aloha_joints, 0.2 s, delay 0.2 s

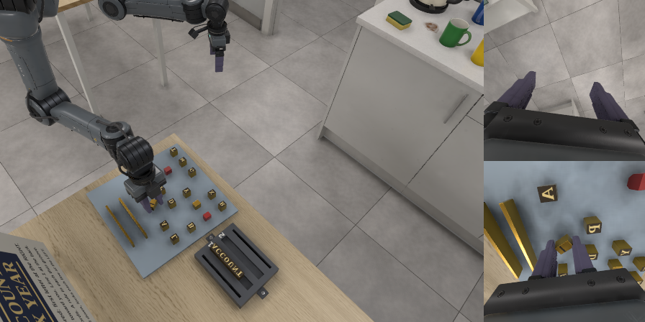R joints -8 -4 46 113 14 -98 -2, 259 -537 36, 6 -11 -99, 85 52 0, 29. L joints 27 -12 -22 72 1 -102 23, 545 18 75, 0 0 -100, 0 100 0, 94. Torso joints 527. Base. Camera 329 -1063 932, 19 56 -80, 97 -23 7
[0.478, -0.203, -0.381, 1.261, 0.023, -1.777, 0.407, 1.00, -0.145, -0.063, 0.811, 1.975, 0.249, -1.713, -0.034, 0.31, 0.527, 0.000, 0.000, 0.000]

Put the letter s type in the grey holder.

[0.478, -0.203, -0.381, 1.261, 0.023, -1.777, 0.407, 1.00, -0.196, -0.009, 0.740, 1.970, 0.361, -1.727, 0.232, 0.18, 0.527, 0.000, 0.000, 0.000]
